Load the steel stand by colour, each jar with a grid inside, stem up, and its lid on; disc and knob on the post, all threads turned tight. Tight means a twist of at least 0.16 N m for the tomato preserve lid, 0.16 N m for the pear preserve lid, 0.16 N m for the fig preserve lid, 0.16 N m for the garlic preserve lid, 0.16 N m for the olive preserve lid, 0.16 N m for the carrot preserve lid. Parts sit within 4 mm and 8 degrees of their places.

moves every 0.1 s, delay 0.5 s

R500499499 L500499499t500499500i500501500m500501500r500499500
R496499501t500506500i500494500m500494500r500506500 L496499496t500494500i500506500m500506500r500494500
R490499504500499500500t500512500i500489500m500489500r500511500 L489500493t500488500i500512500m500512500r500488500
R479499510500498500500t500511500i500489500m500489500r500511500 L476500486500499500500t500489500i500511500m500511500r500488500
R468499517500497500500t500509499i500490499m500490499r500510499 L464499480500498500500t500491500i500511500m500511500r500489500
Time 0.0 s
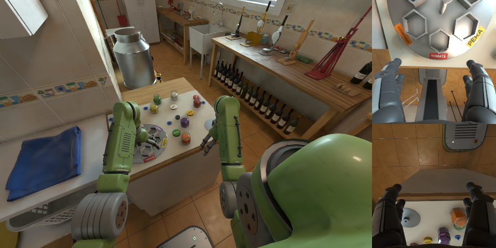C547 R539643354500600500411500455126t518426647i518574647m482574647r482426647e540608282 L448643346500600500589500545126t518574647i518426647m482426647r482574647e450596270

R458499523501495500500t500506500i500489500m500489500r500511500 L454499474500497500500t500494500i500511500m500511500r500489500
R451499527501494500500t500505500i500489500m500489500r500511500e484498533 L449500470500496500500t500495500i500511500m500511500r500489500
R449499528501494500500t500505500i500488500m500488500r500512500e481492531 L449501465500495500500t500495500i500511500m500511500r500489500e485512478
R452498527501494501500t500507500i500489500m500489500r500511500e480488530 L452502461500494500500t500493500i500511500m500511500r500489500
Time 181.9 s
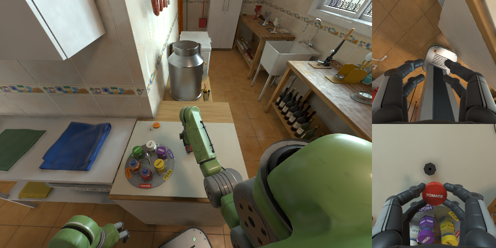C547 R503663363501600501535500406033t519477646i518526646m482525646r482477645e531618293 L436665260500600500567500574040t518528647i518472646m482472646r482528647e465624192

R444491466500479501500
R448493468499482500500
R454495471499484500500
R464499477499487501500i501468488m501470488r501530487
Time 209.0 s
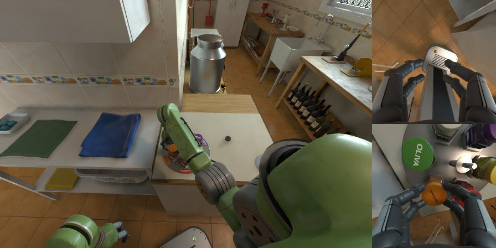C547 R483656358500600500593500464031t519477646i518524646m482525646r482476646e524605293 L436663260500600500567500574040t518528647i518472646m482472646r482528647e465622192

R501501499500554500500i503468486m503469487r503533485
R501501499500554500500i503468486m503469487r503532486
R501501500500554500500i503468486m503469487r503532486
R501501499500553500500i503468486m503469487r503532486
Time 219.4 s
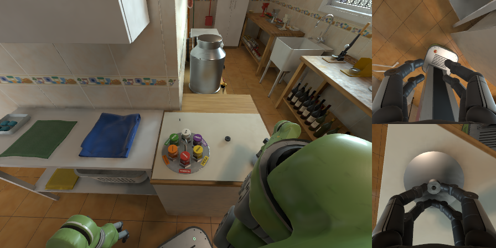C547 R606672350500600500408500460019t518482646i518518646m482500643r482490644e559615290 L435663260500600500567500574040t518528647i518472646m482472646r482528647e464622191

R438480510500483501500
R437481509499480501500e487497501
R437481510499477501500e488496504
R437481510500476500500e488496507
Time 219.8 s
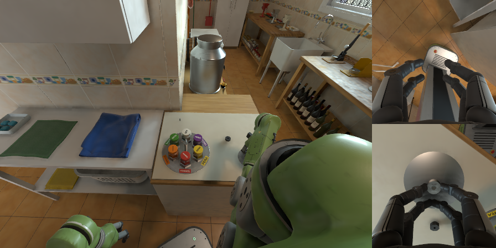C547 R584664354501600500414501449019t518482646i518518646m482500643r482490644e550614286 L436663260500600500567500574040t518528647i518472646m482472646r482528647e465622192

R437480510500475500500e488494510
R437480510500475501500e487492513
R437480510500476501500e485487515 Le500500500
R438481509500478501500
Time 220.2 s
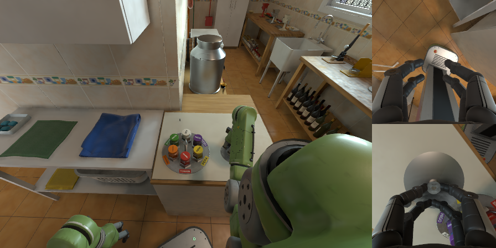C547 R558657358501600500429500429019t518482646i518518646m482500643r482490644e544613284 L436664260500600500567500574040t518528647i518472646m482472646r482528647e465622192

R438481509500480501500
R441482509500483501500
R446483508500485501500
R458491506500488501500
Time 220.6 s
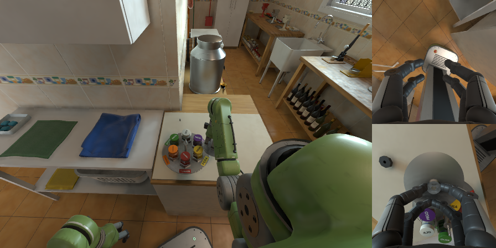C547 R532650362501600500458500409019t518482646i518518646m482500643r482490644e539611288 L436664260500600500567500574040t518528647i518472646m482472646r482528647e465622191

R470499504500491500500
R484504502501494500500e493500505
R494506501501496501500e498503501
R499505499e500504499
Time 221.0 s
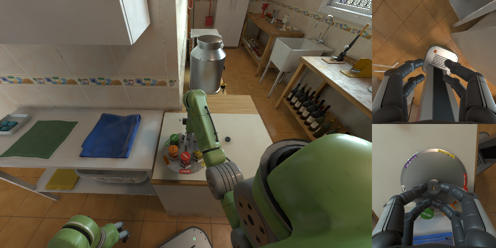C547 R508643366501600500484500401019t518482646i518518646m482500643r482490644e531605295 L436665260500600500567500574040t518528647i518472646m482472646r482528647e465623191

Re500502500
hold
hold
hold
